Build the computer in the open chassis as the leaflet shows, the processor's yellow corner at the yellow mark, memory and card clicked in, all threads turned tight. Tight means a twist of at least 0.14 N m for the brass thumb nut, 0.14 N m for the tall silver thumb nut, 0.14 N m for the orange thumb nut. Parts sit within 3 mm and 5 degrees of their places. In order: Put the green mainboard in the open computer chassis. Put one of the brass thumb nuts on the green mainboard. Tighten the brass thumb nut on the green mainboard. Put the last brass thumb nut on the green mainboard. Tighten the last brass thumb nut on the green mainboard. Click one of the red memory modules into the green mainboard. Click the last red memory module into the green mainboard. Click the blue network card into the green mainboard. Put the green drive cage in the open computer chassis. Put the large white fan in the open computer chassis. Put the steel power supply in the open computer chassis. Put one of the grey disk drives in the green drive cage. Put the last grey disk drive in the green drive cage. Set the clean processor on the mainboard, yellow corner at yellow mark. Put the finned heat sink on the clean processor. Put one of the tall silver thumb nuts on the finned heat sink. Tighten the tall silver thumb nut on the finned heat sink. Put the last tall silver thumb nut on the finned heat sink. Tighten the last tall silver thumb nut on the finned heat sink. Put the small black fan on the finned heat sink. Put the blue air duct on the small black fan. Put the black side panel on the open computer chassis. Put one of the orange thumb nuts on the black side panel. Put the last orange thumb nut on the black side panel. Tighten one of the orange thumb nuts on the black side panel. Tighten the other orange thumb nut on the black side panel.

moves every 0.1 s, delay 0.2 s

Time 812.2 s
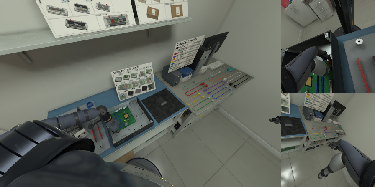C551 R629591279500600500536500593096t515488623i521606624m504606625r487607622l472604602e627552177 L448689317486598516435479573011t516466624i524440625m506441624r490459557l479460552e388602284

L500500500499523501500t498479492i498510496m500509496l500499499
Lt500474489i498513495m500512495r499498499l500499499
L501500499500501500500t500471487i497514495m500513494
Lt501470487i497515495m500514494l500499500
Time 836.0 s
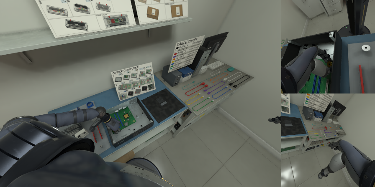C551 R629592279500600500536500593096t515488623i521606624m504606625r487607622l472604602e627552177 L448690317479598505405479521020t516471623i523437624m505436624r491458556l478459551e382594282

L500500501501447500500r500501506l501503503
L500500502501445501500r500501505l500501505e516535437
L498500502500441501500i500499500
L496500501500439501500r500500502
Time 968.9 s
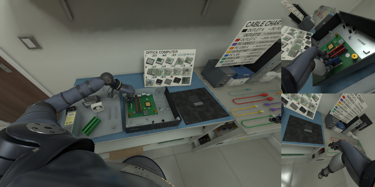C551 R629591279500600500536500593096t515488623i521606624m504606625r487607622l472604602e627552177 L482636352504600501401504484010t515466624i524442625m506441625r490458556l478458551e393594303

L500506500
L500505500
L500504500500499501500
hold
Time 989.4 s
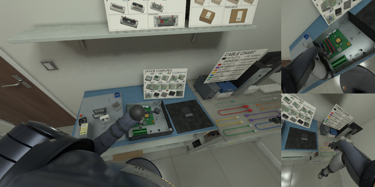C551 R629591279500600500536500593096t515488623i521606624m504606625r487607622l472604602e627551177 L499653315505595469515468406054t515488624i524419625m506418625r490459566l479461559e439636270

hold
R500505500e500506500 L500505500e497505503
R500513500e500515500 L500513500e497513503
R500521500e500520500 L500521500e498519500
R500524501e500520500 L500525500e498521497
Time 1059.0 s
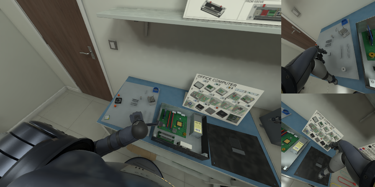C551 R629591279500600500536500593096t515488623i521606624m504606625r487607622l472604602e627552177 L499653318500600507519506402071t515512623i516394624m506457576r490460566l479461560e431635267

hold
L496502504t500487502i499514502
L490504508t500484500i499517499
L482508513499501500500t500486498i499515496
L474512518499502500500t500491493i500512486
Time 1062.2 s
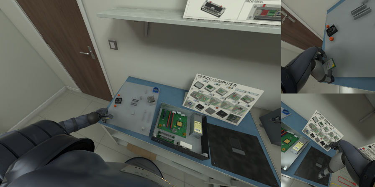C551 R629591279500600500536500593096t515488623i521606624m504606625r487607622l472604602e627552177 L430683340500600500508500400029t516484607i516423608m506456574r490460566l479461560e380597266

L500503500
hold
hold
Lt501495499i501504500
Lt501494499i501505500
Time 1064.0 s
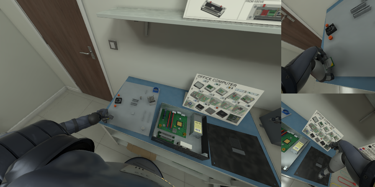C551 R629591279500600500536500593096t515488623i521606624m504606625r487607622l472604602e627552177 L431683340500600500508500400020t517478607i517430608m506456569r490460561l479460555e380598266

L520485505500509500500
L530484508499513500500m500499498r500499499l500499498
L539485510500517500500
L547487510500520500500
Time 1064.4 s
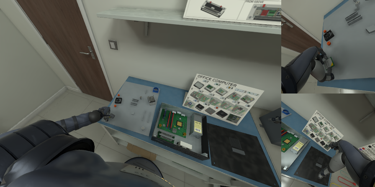C551 R629591280500600500536500593096t515488623i521606624m504606625r487607622l472604602e627552177 L439677342500600500495500400020t517478607i517430608m506456566r490460559l479460553e380596271

L550488509500521500500r499499499
L551488509500522500500
L551489507500522499500
L551489505500521499500
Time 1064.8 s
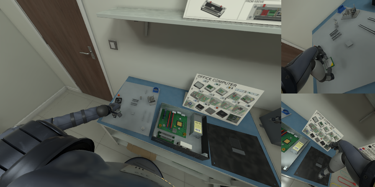C551 R629591280500600500536500593096t515488623i521606624m504606625r487607622l472604602e627552177 L460672347499600500465500406020t517478607i517430608m506455565r490459558l478459552e386601282

L551489503500520499500
L551489502500520499500
L551489501500520500500
L551489499500520500500
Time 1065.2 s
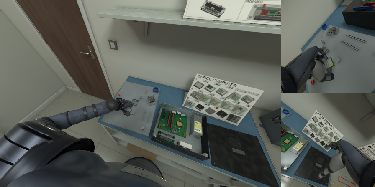C551 R629591279500600500536500593096t515488623i521606624m504606625r487607622l472604602e627552177 L482667348500600500438500422020t517478607i517430608m506455565r490459558l478459552e396607292

L552489497500520499500
L552490496500519499500
L551490495500519500500
L551490493500519500500
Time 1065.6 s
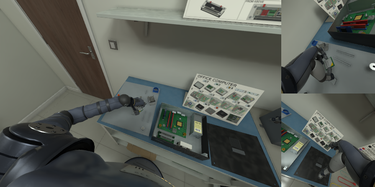C551 R629591279500600500536500593096t515488623i521606624m504606625r487607622l472604602e627552177 L505662347500600501417500444020t517478607i517430608m506455565r490459558l478459552e410611303

L551490492500519499500
L551492490500519499500
L550495488500519500500
L550498487500519500500
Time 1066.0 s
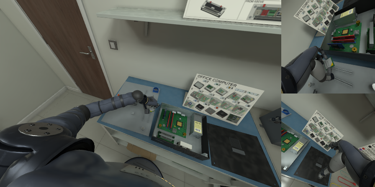C551 R629591279500600500536500593096t515488623i521606624m504606625r487607622l472604602e627552177 L527659344500600501405500470020t517478607i517430608m506455565r490459558l478459552e428613312

L550502486500519499500
L549506484500519499500
L547510483500518500500
L546513483500518500500
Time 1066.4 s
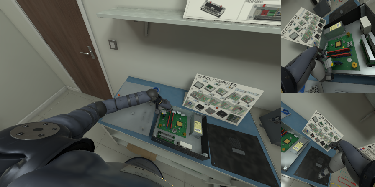C551 R629591279500600500536500593096t515488623i521606624m504606625r487607622l472604602e627552177 L549660338500600500400500499020t517478607i517430608m506455565r490459558l478459552e448612317

L545517482500518499500
L542520481500516499500
L534523484500513500500
L525525487500511500500e537493491
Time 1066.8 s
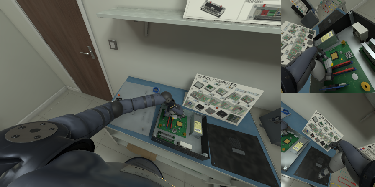C551 R629591279500600500536500593096t515488623i521606624m504606625r487607622l472604602e627552177 L568667330500600500403500525020t517478607i517430608m506455565r490459558l478459552e471611315

L515524492500507499500e525492495
L507521497501503499500e515495496
L502514499e508497498
L500508500e504498500
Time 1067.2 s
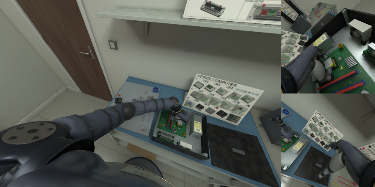C551 R629591280500600500536500593096t515488623i521606624m504606625r487607622l472604602e627552177 L576677326500600500407500536020t517478607i517430608m506455565r490459558l478459552e483608312

hold
hold
hold
hold
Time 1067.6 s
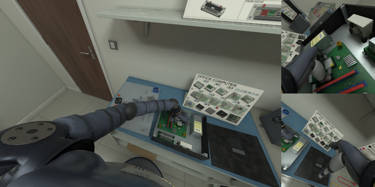C551 R629591280500600500536500593096t515488623i521606624m504606625r487607622l472604602e627552177 L576679326500600500407500536020t517478607i517430608m506455565r490459558l478459552e484607312

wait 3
L500500500499500500500t499498499r500499499
L500501500497501500500e504496501
L501501500496501500500e507495501
L501502501496501500500e508495499
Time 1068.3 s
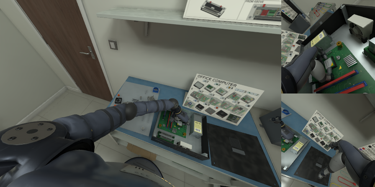C551 R629591279500600500536500593096t515488623i521606624m504606625r487607622l472604602e627552177 L576680326500600498407501536020t517478607i517430608m506455565r490458557l478459552e485606312

L500503500497501500500e507496498
L499504500e505497499
L500504500e503498500
L500503500e502498500
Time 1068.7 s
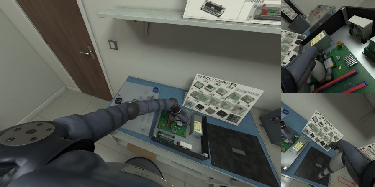C551 R629591280500600500536500593096t515488623i521606624m504606625r487607622l472604602e627552177 L576681326500600494407503537020t517478607i517430608m506455565r490458557l478459552e488605312

hold
hold
hold
hold
hold
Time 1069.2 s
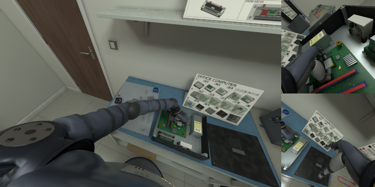C551 R629591280500600500536500593096t515488623i521606624m504606625r487607622l472604602e627552177 L577682326500600494407503537020t517478607i517430608m506455565r490458557l478459552e488604312

Lt499499500i500503499
Lt500501500i500501500
L500500500t500502500i500498500e500497503
L500499501t500503500i500497500e499495504
L500496501t498504500i500495500e497496504
L500492500t499503500i499495500m500501504r500500502l500500502
L499484500t500502500i499497500m500500506r501503504l501502503
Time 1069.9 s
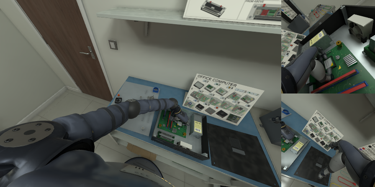C551 R629591279500600500536500593096t515488623i521606624m504606625r487607622l472604602e627552177 L576681326500600494407502537024t516480607i517428608m506455565r490458557l478459552e488603313

L499476500t501501500m500500506r500502506l500501505
L499476500m500500503
L500481500m500501502r500499503l500500503
L500489500m500501502r500500502
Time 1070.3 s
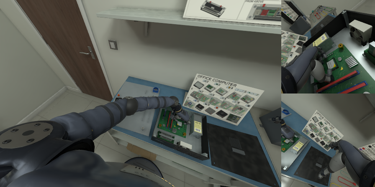C551 R629591280500600500536500593096t515488623i521606624m504606625r487607622l472604602e627552177 L576674326501600494407503537028t516482607i516424608m506456571r490460562l478461556e483600318

Lm500500502r500500502l501500502
hold
Lm500500501r500500501
hold
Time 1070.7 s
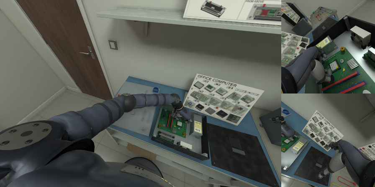C551 R629591280500600500536500593096t515488623i521606624m504606625r487607622l472604602e627552177 L576670326500600494407502537027t516482607i516424608m506456573r490460565l479461559e482599319

Lt501502504i500497505m500500505
Lt503509513i501487514m499495523
Lt502519517i503477516m499472544
Lt496526512i505477510m500448544
Lt497520504i505488503m501445526
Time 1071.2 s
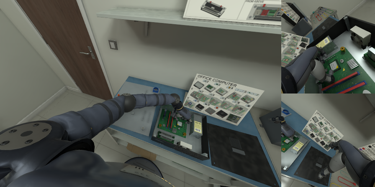C551 R629591279500600500536500593096t515488623i521606624m504606625r487607622l472604602e627552177 L576670326500600494407503537047t519492619i517409622m505451599r490460566l479461559e483600319

Lt498510500i505494500m501463507
Lt500504499m501483499
Lm501494499
Lt500496501i501504501m500504500
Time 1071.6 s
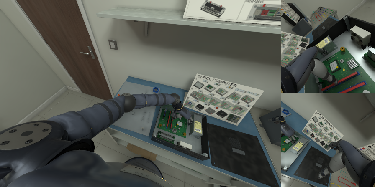C551 R629591280500600500536500593096t515488623i521606624m504606625r487607622l472604602e627552177 L576670326500600494407503537096t515511623i523396625m506396625r490460566l479461559e483600319

L500498500t500487501i500512500m500513500
L500495500t500484501i500511500
L497490503500499500500t500487500i500507499m500512500
L493485507500498500500t500496500i500502499m500505500
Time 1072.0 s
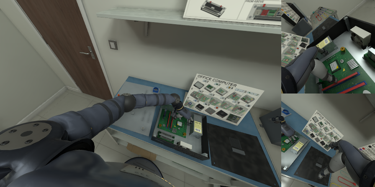C551 R629591280500600500536500593096t515488623i521606624m504606625r487607622l472604602e627552177 L576669326500600494407503537079t515500625i523407626m506405625r490460566l479461559e482599320

L487480514500496500500t500498500m500501500e481489516
L482478521500494500500t500493500i500504500m500503500e475487518
L476479528501492500500t500499500i500503500m500502500e470488517
L471481532501490500500t500493500i500505500m500505500e468489516
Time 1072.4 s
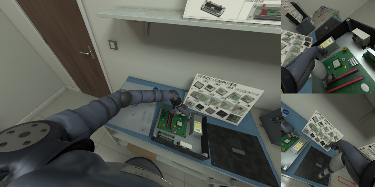C551 R629591280500600500536500593096t515488623i521606624m504606625r487607622l472604602e627552177 L571661332501600495405502532069t515494624i523410625m506410625r490460566l479461559e475595326

L468485535501489500500t500503500i500501500m500501500e468490514
L467490536500489500500
L467493537500489500500
L467496537501489501500m500499500
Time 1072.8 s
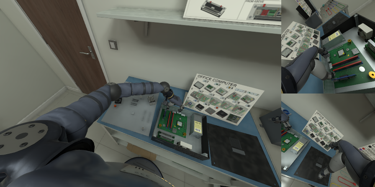C551 R629591280500600500536500593096t515488623i521606624m504606625r487607622l472604602e627552177 L558654347502600496401502516064t515492625i523413625m506413625r490460566l479461559e460591331

L467500537501489501500
L467503537501489501500
L467508537501489501500e482497501
L469513536501489501500e486499500
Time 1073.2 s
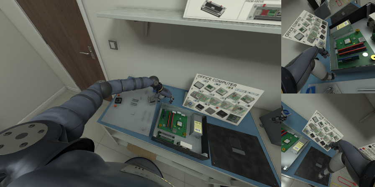C551 R629591279500600500536500593096t515488623i521606624m504606625r487607622l472604602e627552177 L544654363501600498400501500067t515494624i523413625m506412625r490460566l479461559e450590333

L471519533501490501500e491504498
L474524530501491500500e496508496
L478525524501493500500
L483524518501494501500
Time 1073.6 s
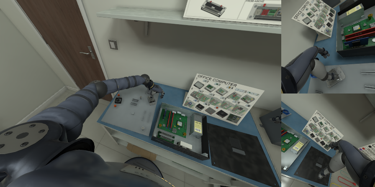C551 R629591279500600500536500593096t515488623i521606624m504606625r487607622l472604602e627552177 L531661378501600499401501484067t515494624i523413625m506412625r490460566l479461559e446591332

L489518512501496501500
L494512507501498500500
L498506503
hold
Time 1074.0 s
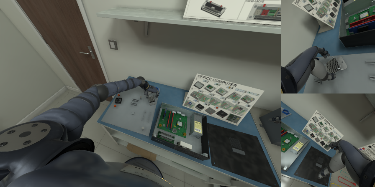C551 R629591279500600500536500593096t515488623i521606624m504606625r487607622l472604602e627552177 L525670384500600500402500478067t515494624i523413625m506412625r490460566l479461559e447595330

L500500500
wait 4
L500502500
L500506500
L500512499
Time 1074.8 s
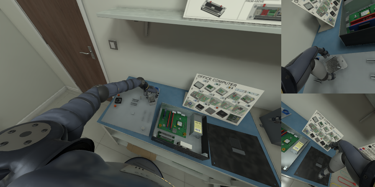C551 R629591279500600500536500593096t515488623i521606624m504606625r487607622l472604602e627552177 L525670384500600500402500478067t515494624i523413625m506412625r490460566l479461559e448595330

L500515500
L500513500
L500509500
hold
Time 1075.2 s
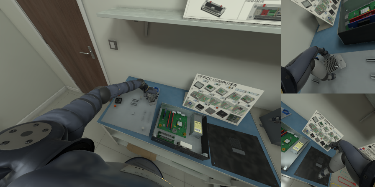C551 R629591279500600500536500593096t515488623i521606624m504606625r487607622l472604602e627552177 L525676384500600500402500478067t515494624i523413625m506412625r490460566l479461559e451598328

L500501500
hold
hold
Lt500496500i500505500m500504500
L500499500500499500500t500495500m500505500
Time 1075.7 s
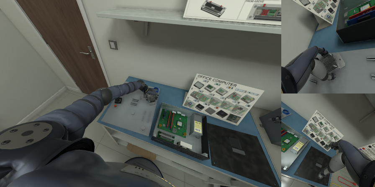C551 R629591279500600500536500593096t515488623i521606624m504606625r487607622l472604602e627552177 L525677384500600500402500478066t515494624i523413625m506412625r490460566l479461559e452598328

Li500505500m500505500
Lt500496500i500505500m500505500
Lt500496500m500504500
Lt500494500
Lt501477497i499510499m500510498r500500498l500500498
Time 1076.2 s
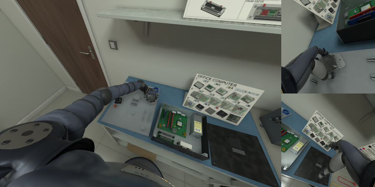C551 R629591279500600500536500593096t515488623i521606624m504606625r487607622l472604602e627552177 L525677384500600500403500477055t515489625i524419625m506419625r490460566l479461559e451598328

Lt503462490i499518497m500517495r500500497
L499498500t503458488i498521496m499519494l501500497
L500494500t503461489i498522496m499520494r500500497
L502485498500501500500t502467492i499519497m499517496r500500497l501499498
L504477495500502500500t501475495i499515498m500514497l500500498
L507467491500503500500t501482497i500511499m500510498r500500497l500500498
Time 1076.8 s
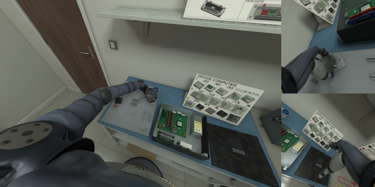C551 R629591279500600500536500593096t515488623i521606624m504606625r487607622l472604602e627552177 L525675384500600500403500477052t516486625i523420625m506420625r490460562l479460556e449597329

L511460487500504500500t500487498i499508499m500508499l500500498e486480510
L517459482500505500500t500490499i500506499m500506499r500499497l500499498e491479510
L521464476499507500500t500492500i500505500m500504500l500499498e498483508
L525473471499509500500t500490499m500505499
